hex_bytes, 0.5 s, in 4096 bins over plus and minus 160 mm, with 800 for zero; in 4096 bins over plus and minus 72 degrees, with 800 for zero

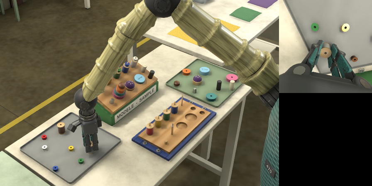R -198 1162 1213, 1 100 0, -32 0 95, 27. Base. Camera 1204, 0 60 80, 100 0 0

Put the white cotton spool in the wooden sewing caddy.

7558325F2800800800FCD800800800
